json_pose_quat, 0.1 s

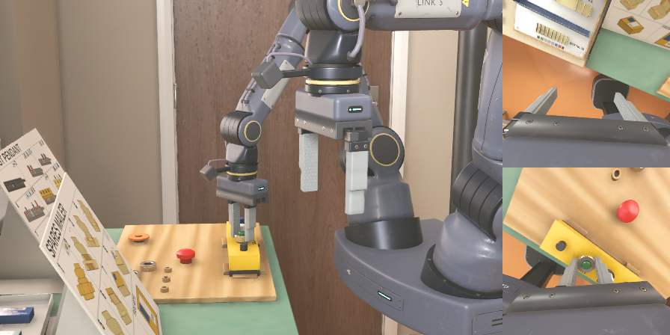R 335 -256 77, 0 0 -100, 41 -91 0, 33. L 449 369 317, 0 0 -100, 0 -100 0, 110. Base. Camera 841 1131 523, -35 -92 -20, -93 36 0
{"right": {"position": [0.335, -0.256, 0.077], "rotation": [0.002, 0.978, 0.207, -0.001], "gripper": 0.033}, "left": {"position": [0.449, 0.369, 0.317], "rotation": [0.000, 1.000, 0.000, -0.001], "gripper": 0.110}, "base": [0.000, 0.000, 0.000]}

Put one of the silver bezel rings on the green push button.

{"right": {"position": [0.335, -0.256, 0.076], "rotation": [0.002, 0.999, -0.052, 0.000], "gripper": 0.000}, "left": {"position": [0.449, 0.369, 0.318], "rotation": [0.001, 1.000, 0.000, -0.002]}}
